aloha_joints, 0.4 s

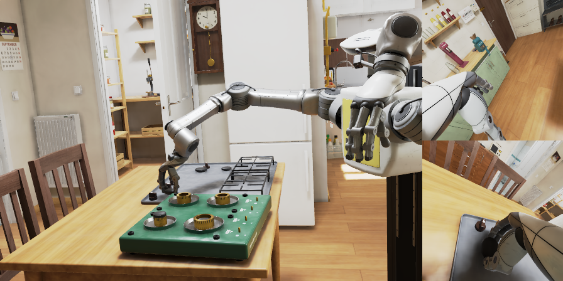R joints 88 59 -100 71 -111 70 -84, 740 -393 40, 0 0 -100, 55 -84 0, 41, tips 14 22 134, 26 79 135, 7 80 135, -11 45 61. L joints 40 129 -32 121 95 -62 58, 472 569 352, 0 -1 -100, -85 -53 0, 104, tips 9 10 133, 25 -112 135, 6 -113 135, -11 -113 131. Torso joints 588. Base. Camera 960 1299 539, -23 -96 -18, -97 25 -8
[0.693, 2.258, -0.556, 2.113, 1.664, -1.074, 1.017, 1.00, 0.009, 0.010, 0.133, 0.025, -0.112, 0.135, 0.006, -0.113, 0.135, -0.011, -0.113, 0.131, 1.536, 1.023, -1.752, 1.242, -1.944, 1.217, -1.465, 0.40, 0.014, 0.022, 0.134, 0.026, 0.079, 0.135, 0.007, 0.080, 0.135, -0.011, 0.045, 0.061, 0.588, 0.000, 0.000, 0.000]

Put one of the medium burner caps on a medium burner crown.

[0.693, 2.259, -0.557, 2.113, 1.664, -1.073, 1.016, 1.00, 0.009, 0.010, 0.133, 0.025, -0.112, 0.135, 0.007, -0.113, 0.135, -0.011, -0.113, 0.131, 1.543, 1.025, -1.750, 1.242, -1.940, 1.224, -1.470, 0.26, 0.016, 0.051, 0.126, 0.024, 0.065, 0.132, 0.007, 0.065, 0.130, -0.011, 0.046, 0.060, 0.588, 0.000, 0.000, 0.000]
